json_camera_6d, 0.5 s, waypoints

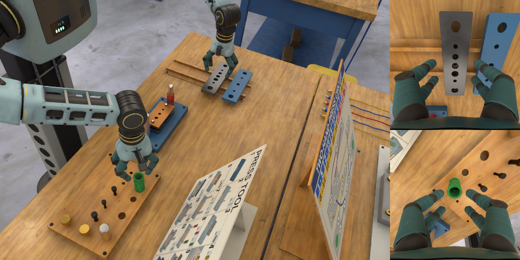R -159 104 847, -7 66 74, -91 26 -32, 38, tips 19 -27 131, 19 27 131, -19 27 131, -19 -27 131. L 92 -232 1206, -7 66 75, 90 36 -23, 67, tips 19 41 131, 19 -41 131, -19 -41 131, -19 41 131. Camera 803, 7 -66 -74
{"right": {"position": [-0.159, 0.104, 0.847], "rotation": [0.406, 0.701, -0.586, -0.911, 0.258, -0.322], "gripper": 0.038, "thumb": [0.019, -0.027, 0.131], "index": [0.019, 0.027, 0.131], "middle": [-0.019, 0.027, 0.131], "ring": [-0.019, -0.027, 0.131]}, "left": {"position": [0.092, -0.232, 1.206], "rotation": [0.424, -0.658, 0.623, 0.903, 0.362, -0.232], "gripper": 0.067, "thumb": [0.019, 0.041, 0.131], "index": [0.019, -0.041, 0.131], "middle": [-0.019, -0.041, 0.131], "ring": [-0.019, 0.041, 0.131]}}

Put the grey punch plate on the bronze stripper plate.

{"right": {"position": [-0.160, 0.115, 0.860], "rotation": [0.401, 0.703, -0.587, -0.913, 0.254, -0.320], "gripper": 0.024, "thumb": [0.019, -0.020, 0.131], "index": [0.019, 0.019, 0.131], "middle": [-0.019, 0.021, 0.131], "ring": [-0.019, -0.021, 0.131]}, "left": {"position": [0.092, -0.232, 1.206], "rotation": [0.423, -0.658, 0.622, 0.903, 0.362, -0.232], "gripper": 0.067, "thumb": [0.019, 0.042, 0.131], "index": [0.019, -0.042, 0.131], "middle": [-0.019, -0.042, 0.131], "ring": [-0.019, 0.042, 0.131]}}
